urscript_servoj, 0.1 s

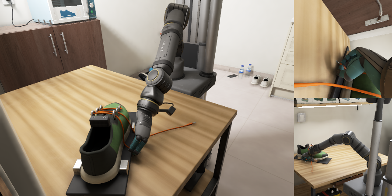R joints -39 44 -15 82 -53 10 37, 629 245 807, 38 -30 -87, 79 60 14, 0, tips 15 30 91, 16 45 92, 6 37 62. Torso joints 425. Base. Camera 893 537 1193, -66 -57 -48, -64 77 -4
servoj([-0.6868, 0.7720, -0.2705, 1.4277, -0.9255, 0.1779, 0.6404])
rq_move(255)
set_thumb([0.015, 0.030, 0.091])
set_index([0.016, 0.045, 0.092])
set_middle([0.006, 0.037, 0.062])
set_torso([0.425])
set_base([0.000, 0.000, 0.0000])

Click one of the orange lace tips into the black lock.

rq_move(253)
set_thumb([0.016, 0.038, 0.085])
set_index([0.018, 0.037, 0.086])
set_middle([0.006, 0.037, 0.059])
set_base([0.000, 0.000, 0.0002])
